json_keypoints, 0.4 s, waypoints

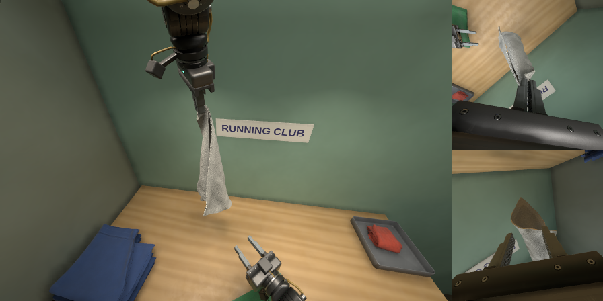R 434 -66 1046, 82 57 1, -57 82 0, 51. L 575 71 1502, 31 0 -95, 84 47 27, 4. Base. Head 0 34. Camera 139 0 1660, 82 0 -57, 0 -100 0
{"right": {"points": [336.1, -134.4, 1045.3, 454.7, -94.7, 1046.0, 414.1, -36.6, 1045.9]}, "left": {"points": [538.3, 71.1, 1616.3, 585.3, 76.4, 1505.3, 565.2, 65.1, 1498.9]}, "base": [0.0, 0.0, 0.000], "head": [-0.002, 0.601]}

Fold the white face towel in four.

{"right": {"points": [336.0, -134.4, 1045.3, 454.7, -94.7, 1046.0, 414.0, -36.6, 1045.9]}, "left": {"points": [538.3, 71.2, 1616.3, 585.8, 76.7, 1505.5, 564.7, 64.8, 1498.7]}}
